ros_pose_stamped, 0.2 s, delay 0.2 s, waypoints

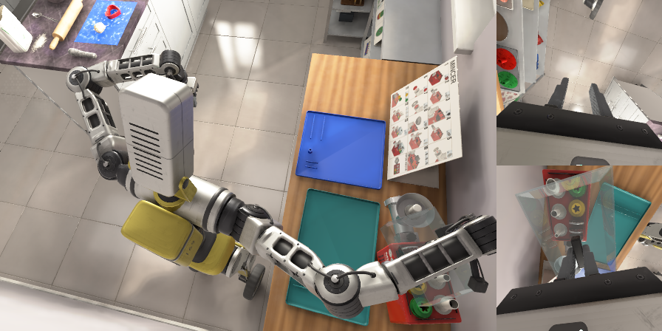R 178 -672 1229, 1 0 -100, -68 74 0, 15. L 389 204 1125, 0 0 -100, -27 96 0, 40. Base. Camera -113 -379 2076, 34 25 -90, 43 -90 -9
right_pose: {position: {x: 0.1779, y: -0.6722, z: 1.2292}, orientation: {x: -0.362, y: 0.932, z: 0.001, w: 0.005}}
right_gripper: {position: 0.0153}
left_pose: {position: {x: 0.3886, y: 0.2045, z: 1.1253}, orientation: {x: 0.137, y: -0.991, z: 0.001, w: 0.000}}
left_gripper: {position: 0.0402}
base: {forward: 0.0000, left: 0.0000, turn_left: 0.000}

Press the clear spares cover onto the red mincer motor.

right_pose: {position: {x: 0.1542, y: -0.7269, z: 1.2065}, orientation: {x: -0.251, y: 0.968, z: -0.001, w: 0.000}}
right_gripper: {position: 0.0003}
left_pose: {position: {x: 0.3887, y: 0.2045, z: 1.1254}, orientation: {x: 0.137, y: -0.991, z: 0.000, w: -0.001}}
base: {forward: -0.0001, left: 0.0000, turn_left: 0.000}
